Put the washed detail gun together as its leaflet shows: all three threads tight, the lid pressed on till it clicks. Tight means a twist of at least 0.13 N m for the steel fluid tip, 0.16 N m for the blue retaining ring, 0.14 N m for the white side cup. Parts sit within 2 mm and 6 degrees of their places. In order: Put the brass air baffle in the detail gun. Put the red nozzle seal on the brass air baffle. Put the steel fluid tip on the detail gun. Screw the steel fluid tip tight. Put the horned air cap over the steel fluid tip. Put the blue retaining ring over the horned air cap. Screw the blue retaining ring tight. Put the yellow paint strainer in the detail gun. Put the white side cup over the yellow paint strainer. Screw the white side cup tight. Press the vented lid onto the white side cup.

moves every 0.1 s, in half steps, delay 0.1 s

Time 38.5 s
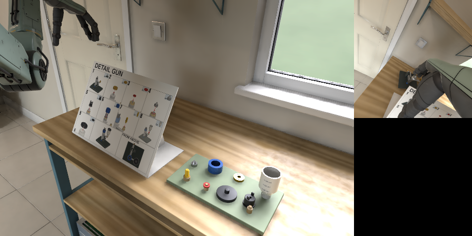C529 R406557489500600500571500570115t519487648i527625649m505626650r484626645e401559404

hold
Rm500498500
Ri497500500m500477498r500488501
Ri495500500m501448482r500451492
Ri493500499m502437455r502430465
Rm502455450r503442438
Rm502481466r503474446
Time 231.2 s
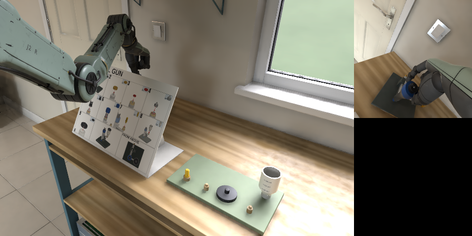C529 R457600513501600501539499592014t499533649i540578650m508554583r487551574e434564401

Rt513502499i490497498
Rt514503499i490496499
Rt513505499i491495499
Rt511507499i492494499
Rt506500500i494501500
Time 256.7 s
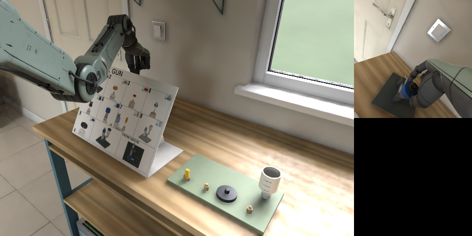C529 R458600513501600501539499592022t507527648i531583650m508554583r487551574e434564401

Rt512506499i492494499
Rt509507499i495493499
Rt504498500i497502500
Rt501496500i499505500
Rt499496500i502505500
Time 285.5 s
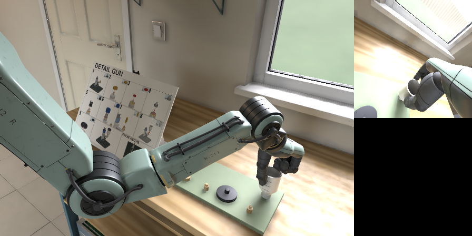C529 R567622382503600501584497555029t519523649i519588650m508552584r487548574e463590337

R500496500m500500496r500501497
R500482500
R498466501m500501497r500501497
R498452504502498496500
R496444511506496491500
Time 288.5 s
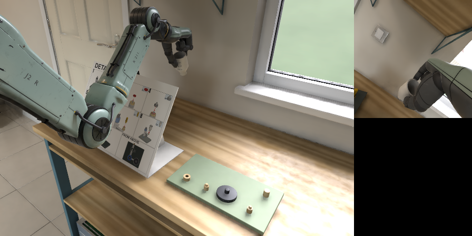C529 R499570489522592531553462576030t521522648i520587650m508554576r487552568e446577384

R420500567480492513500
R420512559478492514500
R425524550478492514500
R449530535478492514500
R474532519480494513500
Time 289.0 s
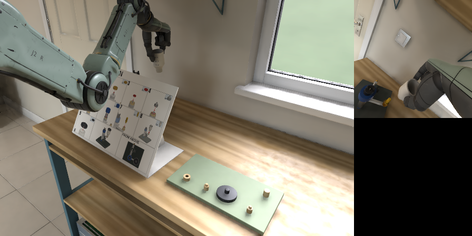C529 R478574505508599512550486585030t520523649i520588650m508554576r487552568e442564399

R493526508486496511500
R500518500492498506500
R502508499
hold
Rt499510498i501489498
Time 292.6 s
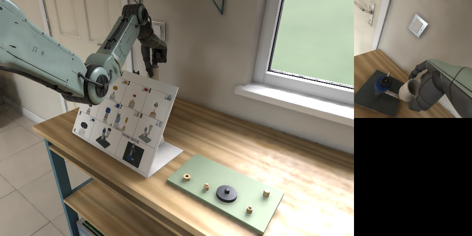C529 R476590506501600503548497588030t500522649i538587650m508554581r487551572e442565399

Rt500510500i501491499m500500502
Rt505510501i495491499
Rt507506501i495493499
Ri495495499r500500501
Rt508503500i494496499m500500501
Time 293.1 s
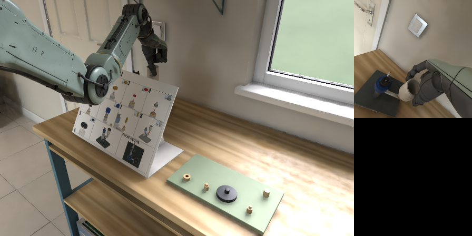C529 R476590506501600503548497588016t496531649i542580650m508554583r487551574e442565399

Rt509502500i492497499
Rt511501499i490498498
Rt513501499i489498498
Rt514502499i489497498
Rt514504499i490495499
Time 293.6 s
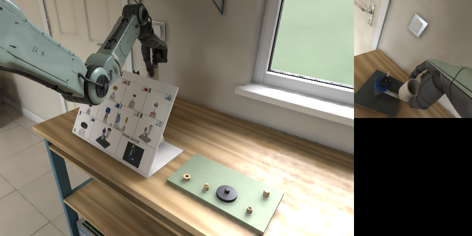C529 R476590506501600503548497588026t507525649i531586650m508554584r487551575e442565399

Rt511505499i491494499
Rt507499500i494500500
Rt503497500i497502500
Rt501496500i499504500
Rt497497500i503503500
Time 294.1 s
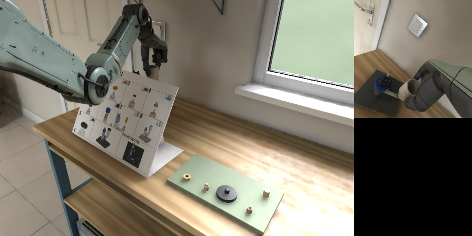C529 R476590506501600503548497588033t519520649i519590650m508554584r487551575e442565399

Rt489499500i511501500
Rt480505500i519495500
Rt479510500i521491500
Rt486511499i514490499
Rt496510500i504491500
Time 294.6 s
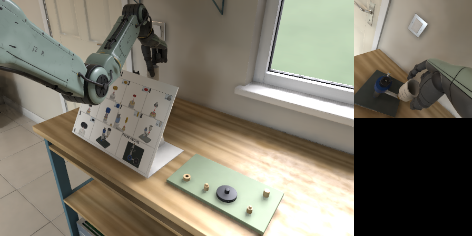C529 R476590506501600503548497588026t496524649i542585650m508554584r487551575e442565399

Rt503509500i497491499r500499501
Rt506509500i495492499
Rt507506500i495494499
Rt507503501i494495499
Rt509501501i493497499
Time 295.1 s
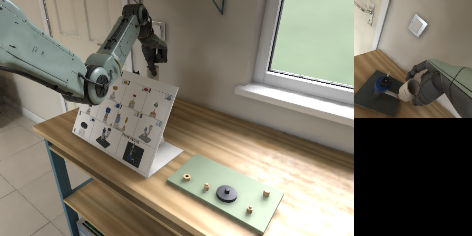C529 R476590506501600503548497588016t497532648i542579650m508554584r487550575e442565399

Rt510501500i491498499
Rt513501499i490498498
Rt514502499i489497498
Rt514503499i489496499
Rt512505499i490495499
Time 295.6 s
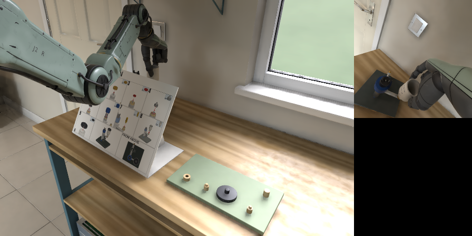C529 R476590506501600503548497588027t509524649i529586650m508554584r487550575e442565399

Rt510506499i493494499
Rt504499500i496501500
Rt502496500i499504500
Rt500496500i501504500
Rt493498500i508502500
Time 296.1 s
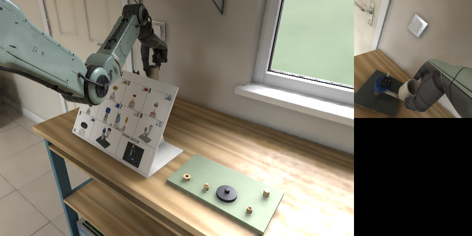C529 R476590506501600503548497588034t519520649i519590650m508554584r487550575e442565399

R500502500t483502500i516497500
Rt478508500i521492500
Rt482511499i518490500
Rt492511499i508491499
Rt501510500i499491499
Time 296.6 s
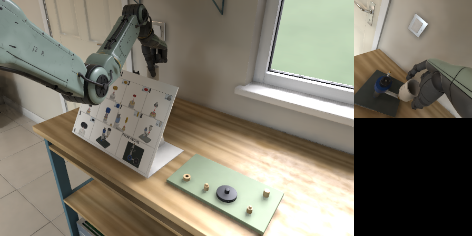C529 R476590506501600503548497588021t494528648i545582650m508554584r487550575e442565399

Rt506509501i495491499
Rt507505501i495494499
Ri495495499
Rt508503500i494496499
Rt510502500i492497499
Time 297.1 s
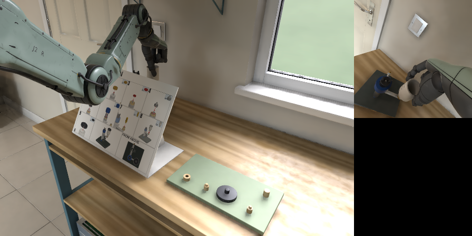C529 R476590506501600503548497588018t497531649i541580650m508554584r487550575e442565399

Rt512501499i490498498
Rt514501499i489498498
Rt514503499i488497498
Rt514505499i490495499
Rt512506499i492494499
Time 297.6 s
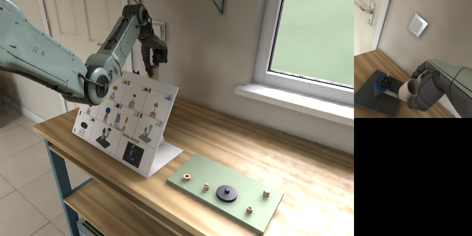C529 R476590506501600503548497588029t513522648i524587650m508554584r487550575e442565399

Rt506500500i495500500
Rt503497500i498503500
Rt501496500i499504500
Rt496497500i504503500
Rt487500500i513499500
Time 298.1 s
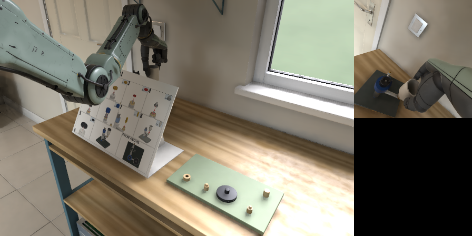C529 R476590506501600503548497588036t518518649i520592650m508554584r487550575e442565399

Rt479506500i520494500
Rt479510500i520490500
Rt488511500i512490500
Rt498510500i503491499
Rt504510500i496491499
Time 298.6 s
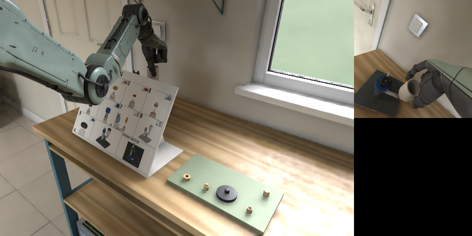C529 R476590506501600503548497588019t494529648i544580650m508554584r487550575e442565399

Rt506509500i495492499
Rt507505500i495494499
Rt508503501i494496499
Rt509501501i492497499
Rt511501500i490498499
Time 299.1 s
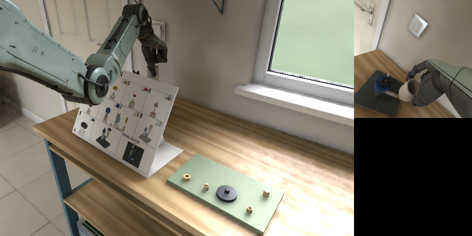C529 R476590506501600503548497588018t498530649i541581650m508554584r487550575e442565399

Rt513501499i489498498
Rt515502499i489497498
Rt514504499i490495498
Rt512505499i491494499
Rt509507499
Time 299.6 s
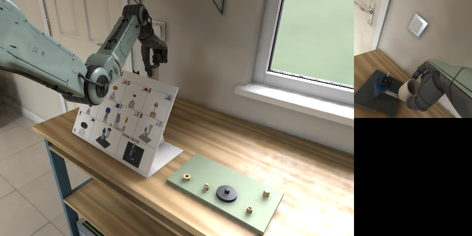C529 R476590506501600503548497588030t515522649i523588650m508554584r487550575e442565399

Rt504498500i497502500
Rt502495500i499504500
Rt498496500i501504500
Rt490498500i509501500
Rt482504500i518496500
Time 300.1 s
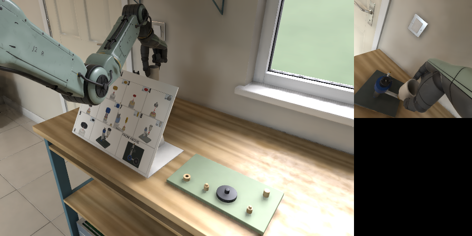C529 R476590506501600503548497588036t515518649i523592650m508554584r487550575e442565399

Rt478509500i521491500
Rt484511499i515490499
Rt494510499i506491499
Rt502510500i498492499
Rt506509500i495492499
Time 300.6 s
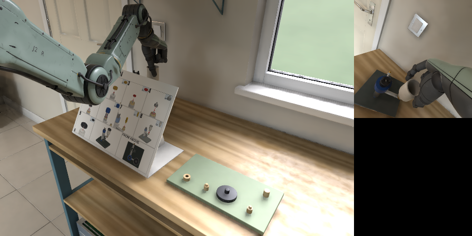C529 R476590506501600503548497588018t494530648i544580649m508554584r487550575e442565399

Rt506505501
Rt507504501i495495500
Rt508502500i493497499
Rt510501500i491498499
Rt513501499i490498498
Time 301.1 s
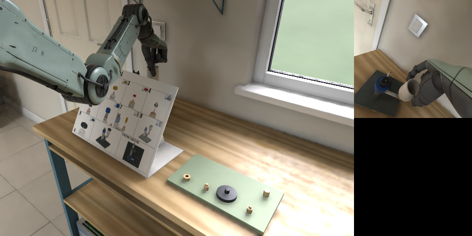C529 R476590506501600503548497588019t499529649i539581650m508554584r487550575e442565399

Rt514502499i489497498
Rt514503499i489496499
Rt513505499i490495499
Rt510506499i493494499
Rt505499500i496501500
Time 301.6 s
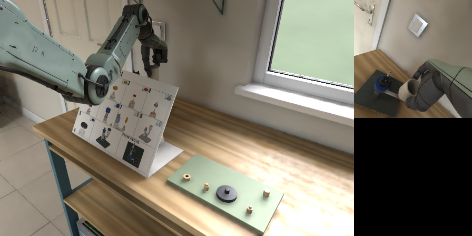C529 R476590506501600503548497588030t516522648i522588650m508554584r487550575e442565399

Rt502496500i498504500
Rt501496500i500504500
Rt495497500i506503500
Rt485502500i515498500
Rt478507500i521493500
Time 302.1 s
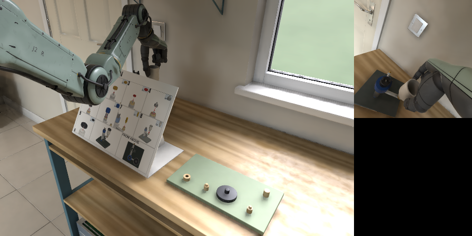C529 R476590506501600503548497588036t516518649i524592650m508554584r487550575e442565399

Rt480511500i519490500
Rt489510500i509491500
Rt499510500i500491499
Rt505510500i495491499
Rt507507501i495493499
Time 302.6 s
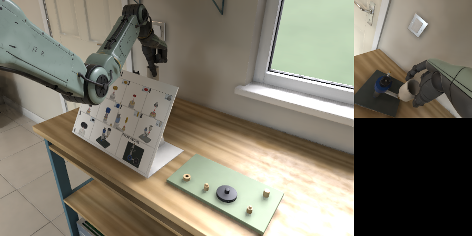C529 R476590506501600503548497588016t494532648i543579650m508554584r487550575e442565399

Rt507504500i495495499
Rt508502501i494496499
Rt510502500i493497499
Rt512501500i491498499
Rt513501499i489498498
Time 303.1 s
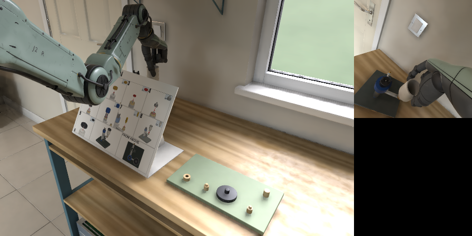C529 R476590506501600503548497588021t500528649i538582650m508554584r487550575e442565399

Rt514502499i488497498
Rt514504499i490495499
Rt512506499i492494499
Rt507500500i495500500
Rt504498500i497502500
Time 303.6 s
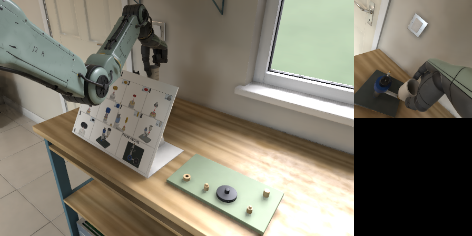C529 R476590506501600503548497588030t517522649i521588650m508554584r487550575e442565399

Rt502496500i499504500
Rt498497500i503503500
R500502500t489499500i511501500
Rt480505500i519495500
Rt478510500i521491500
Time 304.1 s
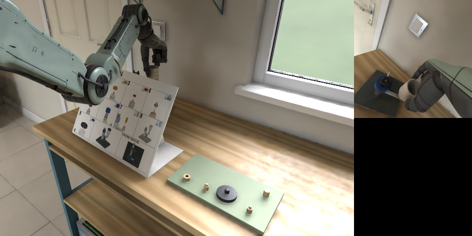C529 R476590506501600503548497588034t507519649i531590650m508554584r487550575e442565399

Rt486511499i514490499
Rt496510500i504491499
Rt503509500i496491499
Rt506509500i495492499
Rt506505500i495494499
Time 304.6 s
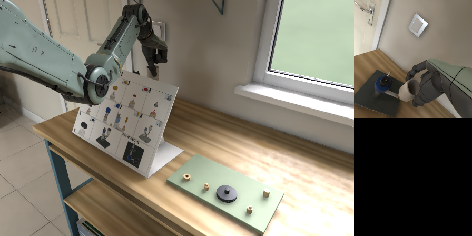C529 R476590506501600503548497588016t495532648i543579650m508554584r487550575e442565399

Rt507503501i495496499
Rt509502501i493497499
Rt511501500i491498499
Rt513501499i490498498
Rt514502499i489497498
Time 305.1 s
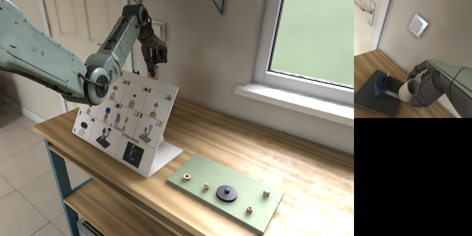C529 R476590506501600503548497588023t502527649i536584650m508554584r487550575e442565399

Rt514504499i489496499
Rt513506499i490495499
Rt510507499i493494499
Rt505499500i496501500
Rt502496500i499504500
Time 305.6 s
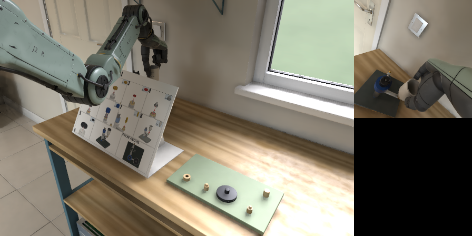C529 R476591506501600503548497588030t518522649i520588650m508554584r487550575e442565399

Rt500496500i501504500
Rt493498500i508502500
Rt483502500i516497500
Rt478508500i521492500
Rt481511499i517490500
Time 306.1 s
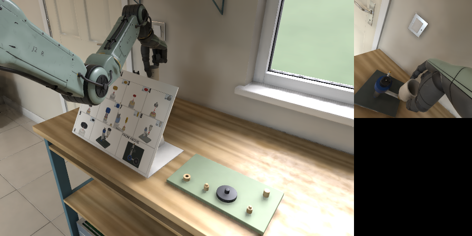C529 R476590506501600503548497588032t502520649i536588650m508554584r487550575e442565399

Rt492511499i508491499
Rt501510500i499491499
Rt506509500i495491499
Rt507505501
Rt507504501i495495499
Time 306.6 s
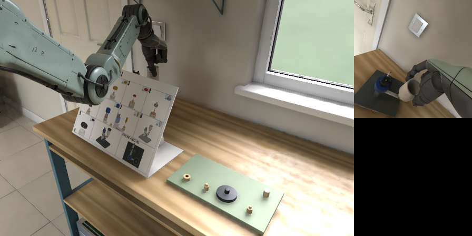C529 R476590506501600503548497588015t495532648i543579650m508554584r487550575e442565399

Rt508502501i493496499
Rt510502500i492498499
Rt512501499i490498498
Rt513502499i489497498
Rt514503499i489496499
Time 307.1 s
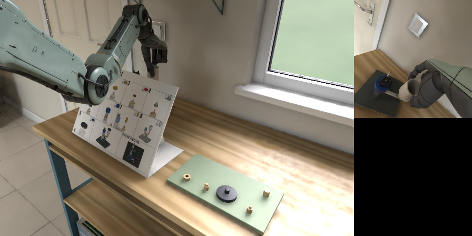C529 R476591506501600503548497588026t506525648i532585650m508554584r487550575e442565399

Rt513505499i490495499
Rt511506499i492494499
Rt506499500i495500500
Rt503497500i498503500
Rt501496500i499504500
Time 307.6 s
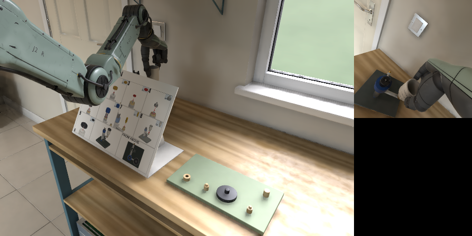C529 R476591506501600503548497588031t518521649i520588650m508554584r487550575e442565399

Rt496497500i504503500
Rt487500500i513500500
Rt479506500i520494500
Rt479510499i520490499
Rt488511499i512490499
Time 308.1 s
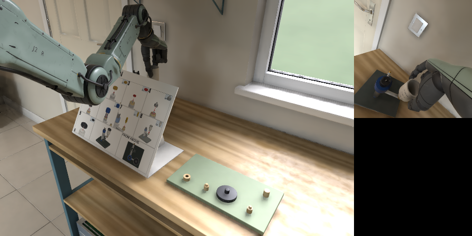C529 R476590506501600503548497588031t501521649i537588650m508554584r487550575e442565399

Rt498510500i503491499
Rt504510501i496492500
Rt506508500i495492499
Rt507505500i495495499
Rt508503500i494496499
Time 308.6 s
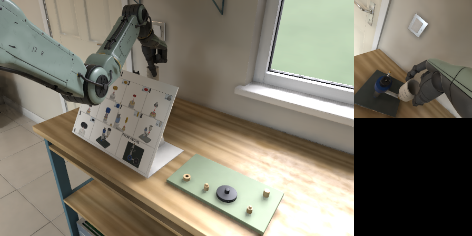C529 R476590506501600503548497588015t496532648i542579650m508554584r487550575e442565399

Rt509501500i492497499
Rt511501500i491498499
Rt513502500i490498499
Rt514502499i489497498
Rt514504499i489496498
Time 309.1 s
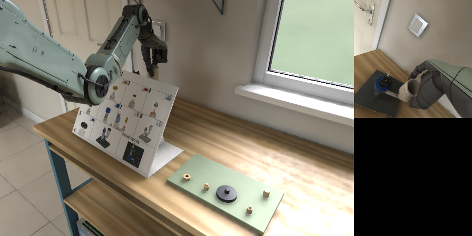C529 R476590506501600503548497588026t506525649i532585650m508554584r487550575e442565399

Rt512505499i491495499
Rt509507499i494494499
Rt504498500i497502500
Rt502496500i499505500
Rt499496500i502504500
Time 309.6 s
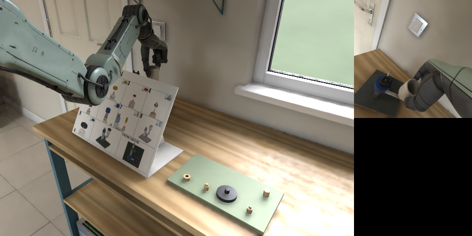C529 R476590506501600503548497588032t519521649i519589650m508554584r487550575e442565399

Rt490499500i509501500
Rt481504500i517496500
Rt478509500i521491500
Rt484511499i516490500
Rt494510499i506491499
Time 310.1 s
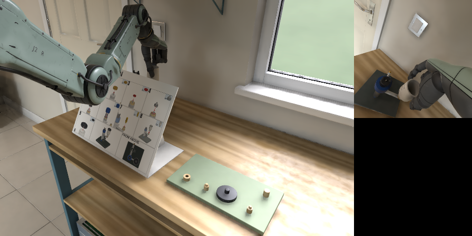C529 R476590506501600503548497588025t495525649i543584650m508554584r487550575e442565399

Rt502510500i498491499
Rt506509500i495492499
Rt507505501
Rt507503500i495495499
Rt508502501i493497499
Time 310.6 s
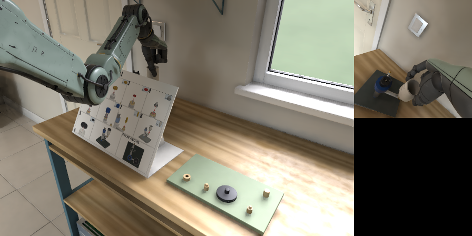C529 R476590506501600503548497588016t497531648i542579650m508554584r487550575e442565399

Rt510501500i491498499
Rt513501500i490498499
Rt514502499i489498498
Rt515503499i489496498
Rt513505499i490495499
